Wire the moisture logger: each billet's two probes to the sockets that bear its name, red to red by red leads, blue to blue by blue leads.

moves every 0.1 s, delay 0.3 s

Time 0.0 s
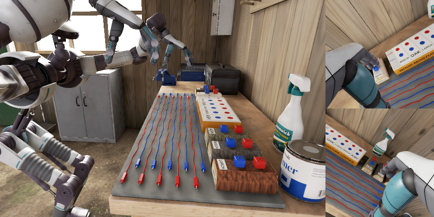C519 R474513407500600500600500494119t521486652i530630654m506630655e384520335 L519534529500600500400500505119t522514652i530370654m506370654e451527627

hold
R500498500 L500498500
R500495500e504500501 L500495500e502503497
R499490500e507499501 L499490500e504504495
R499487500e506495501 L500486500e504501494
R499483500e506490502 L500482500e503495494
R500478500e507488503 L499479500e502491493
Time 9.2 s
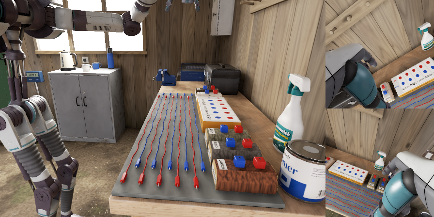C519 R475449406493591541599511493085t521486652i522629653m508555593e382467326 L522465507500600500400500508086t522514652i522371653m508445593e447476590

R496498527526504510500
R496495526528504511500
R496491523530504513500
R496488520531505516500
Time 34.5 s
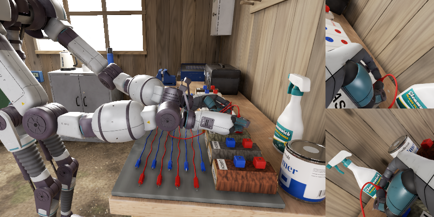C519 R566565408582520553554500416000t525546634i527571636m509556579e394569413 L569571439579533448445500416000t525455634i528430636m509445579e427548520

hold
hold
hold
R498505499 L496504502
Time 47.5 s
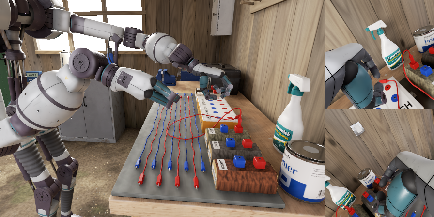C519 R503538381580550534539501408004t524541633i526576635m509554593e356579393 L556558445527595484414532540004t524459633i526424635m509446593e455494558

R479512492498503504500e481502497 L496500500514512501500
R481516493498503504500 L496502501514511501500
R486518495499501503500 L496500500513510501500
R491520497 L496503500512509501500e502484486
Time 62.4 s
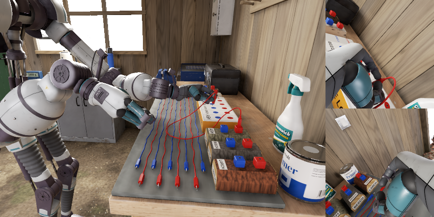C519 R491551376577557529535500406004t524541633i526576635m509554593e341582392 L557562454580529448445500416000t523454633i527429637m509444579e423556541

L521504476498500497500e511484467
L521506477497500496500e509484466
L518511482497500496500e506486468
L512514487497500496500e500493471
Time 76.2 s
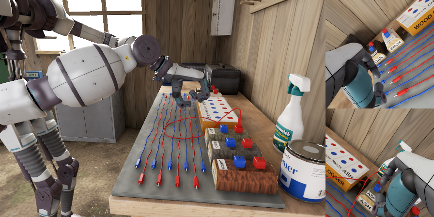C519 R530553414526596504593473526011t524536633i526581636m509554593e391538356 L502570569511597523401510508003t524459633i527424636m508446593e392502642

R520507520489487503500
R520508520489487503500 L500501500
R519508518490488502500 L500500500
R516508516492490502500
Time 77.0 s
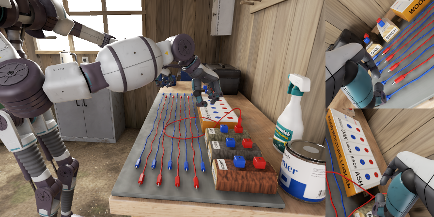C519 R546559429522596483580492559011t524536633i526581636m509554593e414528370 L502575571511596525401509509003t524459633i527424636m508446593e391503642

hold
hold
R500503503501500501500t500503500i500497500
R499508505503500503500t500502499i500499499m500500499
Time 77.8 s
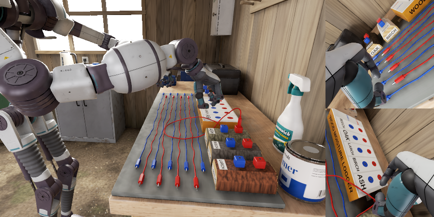C519 R545564432515598490581494559007t524539633i526578635m509554592e415529373 L501575571511596525401509509003t524459633i527424636m508446593e391503642

R500519503506500508500t500501500i500499500m500500501
R500517502503500503500t500501500i500499500
R499512500t500502500i500497500m500500498
R499507500t500499500i500500501m500500501
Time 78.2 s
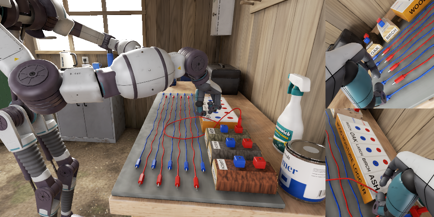C519 R544574435500600500581500559005t524540633i527576635m509554591e419530379 L502575571511596525401509509003t524459633i527424636m508446593e391503642

R500503500t500500501
hold
Ri500502500
hold
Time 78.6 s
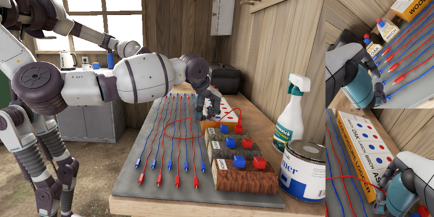C519 R544576435500600501581499559004t524540633i527575635m509554592e418532380 L501575571511596525401509509003t524459633i527424636m508446593e391503642

Rt500502500i500499501
Rt500505500i500496501
hold
Rt500505500i500495501
Rt500504500i500495501
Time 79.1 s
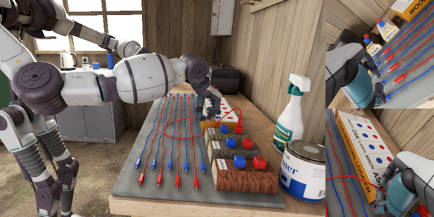C519 R544576435500600501581499559002t524541634i527574635m509554593e418532380 L501575571511596525401509509003t524459633i527424636m508446593e391503642

hold
Rt500504500i501495500
Rt500504500
Rt500504500i501495500
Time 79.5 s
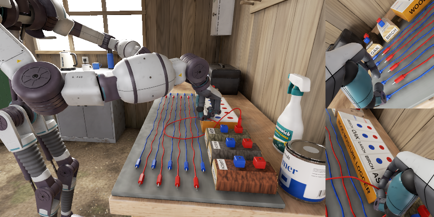C519 R544576435500600501581499559000t524547634i527568635m509554593e418532380 L501575571511596525401509509003t524459633i527424636m508446593e391503642

Rt500505499i500495499
Rt500503498i500497499
Rt501508495i501493496m500500497
Rt501512493i502490494m500499496
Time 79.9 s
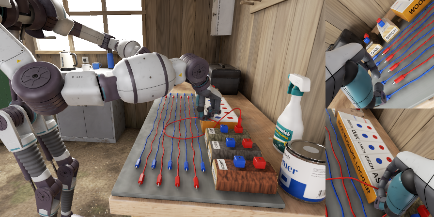C519 R544576435500600501581499559000t524548635i528566636m509554593e418532380 L501575571511596525401509509003t524459633i527424636m508446593e391503642

Ri502489494
Rt501512494m500500496
Rm500500496
Rm500500496
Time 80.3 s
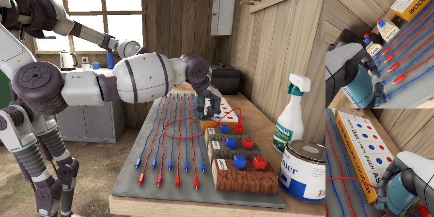C519 R544576435500600501581499559000t524549634i528566636m509553589e418532380 L501575571511596525401509509003t524459633i527424636m508446593e391503642

Rm500500496
Rm500500496
Rm500500496
Rm500500497
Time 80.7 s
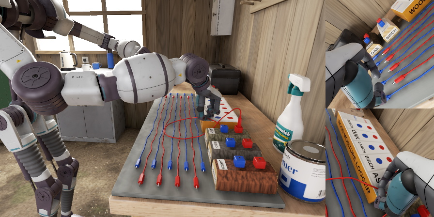C519 R544576435500600501581499559000t525549634i528566636m509554584e418532380 L501575571511596525401509509003t524459633i527424636m508446593e391503642

Rm500501497
hold
Rm500502498
hold
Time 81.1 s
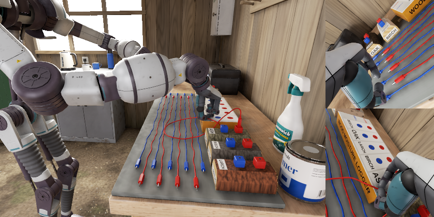C519 R544576435500600501581499559000t525549634i528566636m509554580e418532380 L501575571511596525401509509003t524459633i527424636m508446593e391503642

hold
R500502499499500501500
hold
R500499500
R500496500
R499491501
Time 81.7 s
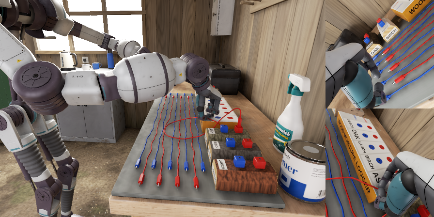C519 R544576435499600500581500559000t525549634i528566636m509556578e419531380 L501575571511596525401509509003t524459633i527424636m508446593e391503642

R499486503
R498480505
R498475506
R500473507
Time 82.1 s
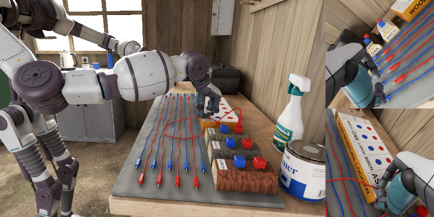C519 R544571436500600500581500559000t524549634i528566636m509556578e419530380 L502575571511596525401509509003t524459633i527424636m508446593e391503642

R501474507
R502474507
R502473507
R502475508
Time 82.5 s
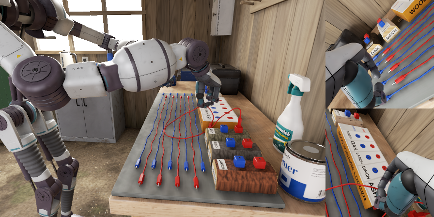C519 R543561438500600500581500559000t524549634i528566636m509556578e421527379 L501575571511596525401509509003t524459633i527424636m508446593e391503642

R502479507
R502485505
R502491503
R501496501
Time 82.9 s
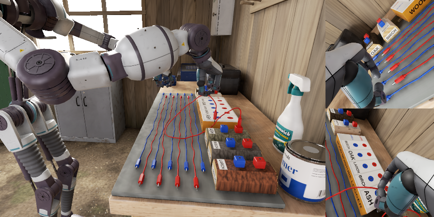C519 R544550441500600500581500559000t524549634i528566636m509556578e424523380 L501575571511596525401509509003t524459633i527424636m508446593e391503642

hold
Rt501512493
hold
hold
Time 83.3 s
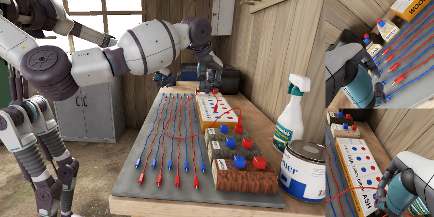C519 R545548442499600500581501559000t524549634i528566636m509556578e425521381 L502575571511596525401509509003t524459633i527424636m508446593e391503642

R502500503
R505500506
R508501512
R511502517
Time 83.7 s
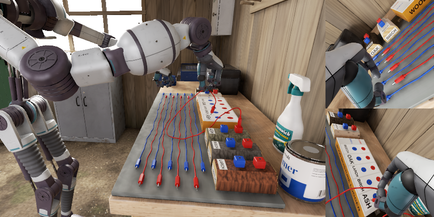C519 R545548443499600500581500559000t525549634i528566636m509556578e425521381 L501575571511596525401509509003t524459633i527424636m508446593e391503642

R512504520499501499500
R512505521499503499500
R510507522499504498500
R508509522499504498500
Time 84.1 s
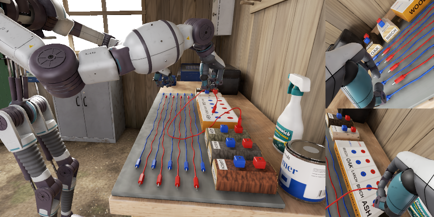C519 R549549449500600500581501558000t525549634i528566636m509556578e429520388 L501575571511596525401509509003t524459633i527424636m508446593e391503642

R506512522498505497500
R505513521498505497500e502505510
R502515521498505497500
R501517519498506497500
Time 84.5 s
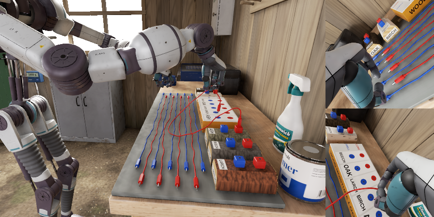C519 R553553458502600498585500553000t525549634i528566636m509556578e432521395 L501575571511596525401509509003t524459633i527424636m508446593e391503642

R500518518498507497500
R498519517498507497500
R497521515498506496500
R498522514498506496500
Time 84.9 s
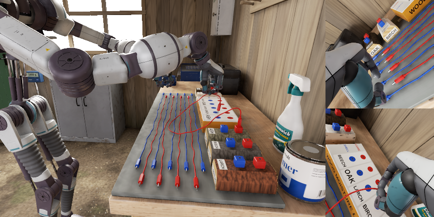C519 R554560468506600494590497544000t525549634i528566636m509556578e432525399 L502575571511596525401509509003t524459633i527424636m508446593e391503642

R498521511498506497500
R498520508498506497500
R498517505498505498500
R498515503499503499500
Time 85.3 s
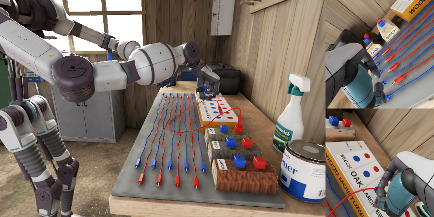C519 R553569473509599491593494537000t525549634i528566636m509556578e430531404 L501575571511596525401509509003t524459633i527424636m508446593e391503642

R499509501
R500505500
R500502500
hold
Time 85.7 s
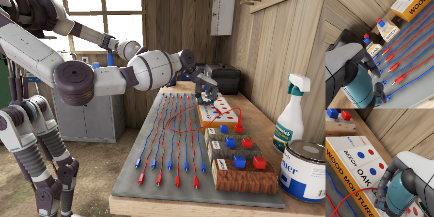C519 R552575474511599489595493532000t525549634i528566636m509556578e428534406 L501575571511596525401509509003t524459633i527424636m508446593e391503642

hold
hold
hold
hold
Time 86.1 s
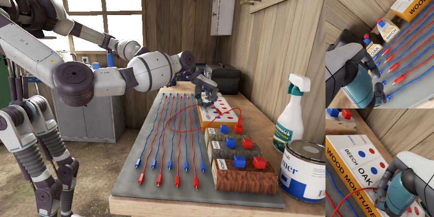C519 R553575474511599489595493532000t525549634i528566636m509556578e428534406 L501575571511596525401509509003t524459633i527424636m508446593e391503642

hold
hold
Rt501510494i502490494
Rt500506495i501495496m500499503
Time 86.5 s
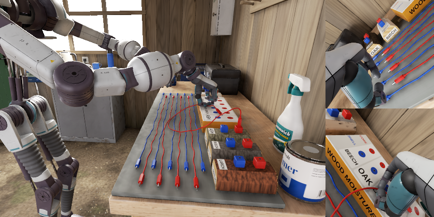C519 R552575474511599489594493532000t525549634i528566636m509556578e428534406 L501575571511596525401509509003t524459633i527424636m508446593e391503642

Rt500497498i500504499m500498509
Rt500492499i499510500m500499508
Rt500491500i499511500m500498510
Rm500500507
hold
Rt500499500
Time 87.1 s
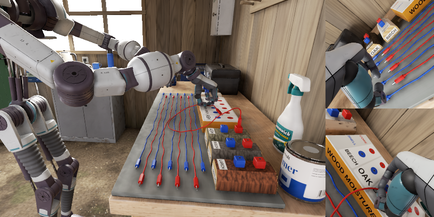C519 R552575474511599489594493532000t524544633i527572635m509554586e428534406 L501575571511596525401509509003t524459633i527424636m508446593e391503642

hold
Ri500499500
hold
hold
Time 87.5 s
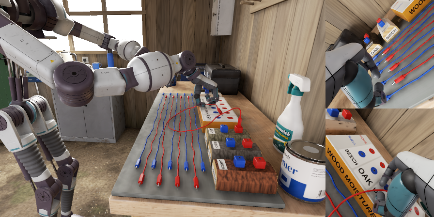C519 R552575474511599489594493532006t524539633i527577635m509554592e428534406 L501575571511596525401509509003t524459633i527424636m508446593e391503642

R501493499t500502500i500499500
R501485495499500499500t500502499
R504474485498500499500t500501500
R506469473496501499500i500499500e505483483
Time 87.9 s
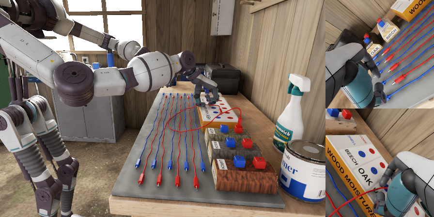C519 R553574474511599489595493532005t524540633i527576635m509554592e428534405 L501575571511596525401509509003t524459633i527424636m508446593e391503642

R508467464496501498500t500502499i500497499m500500497e504481478
R509473459496501498500t500500501i500499500m500500501
R510482457496501498500
R509490461496500498500t500499501i500501501
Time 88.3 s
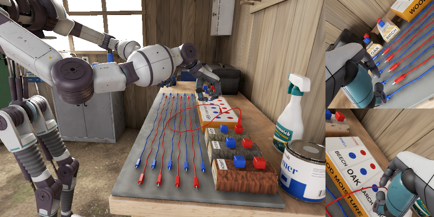C519 R555563466513598485595492532004t524541633i527576635m509554592e430528399 L502575571511596525401509509003t524459633i527424636m508446593e391503642

R506500474497500499500
R503507487498500499500
R501507497
hold
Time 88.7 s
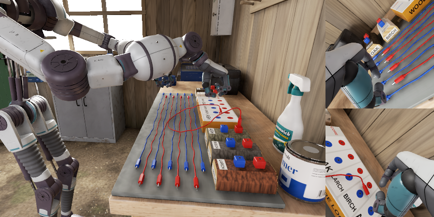C519 R559557447516597479595491531003t524541634i527575635m509554593e429524392 L501575570511596525401509509003t524459633i527424636m508446593e391503642

hold
hold
hold
hold
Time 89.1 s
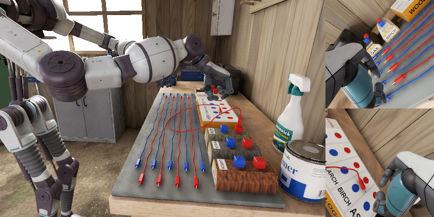C519 R559558447517596478594491532003t524541633i527575635m509554593e428525391 L502575571511596525401509509003t524459633i527424636m508446593e391503642

R501502502501502501500
R502505505503505501500
R504509508506508501500
R505511509508510501500
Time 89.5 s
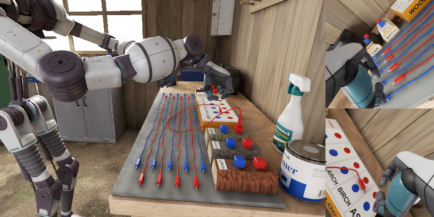C519 R559559447516596479595491530003t524541633i527575635m509554593e429525392 L501575571511596525401509509003t524459633i527424636m508446593e391503642

R504512509509512501500
R503513509510514501500
R503513508511514501500
R503512508510513501500
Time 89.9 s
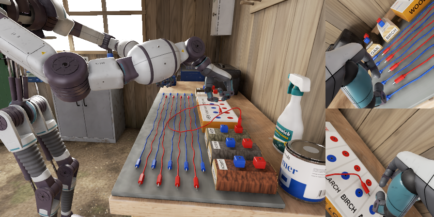C519 R561563451511599488598491515003t524541633i527575635m509554593e429528398 L501575571511596525401509509003t524459633i527424636m508446593e391503642

R503512505509512501500
R501514505507510501500
R501514503504506501500e499504504
R501513503
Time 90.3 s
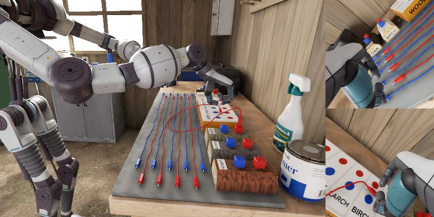C519 R562568454508600500600492496003t524541633i527575635m509554593e429532404 L501575571511596525401509509003t524459633i527424636m508446593e391503642

R501509502
R501505501
R500503500
hold
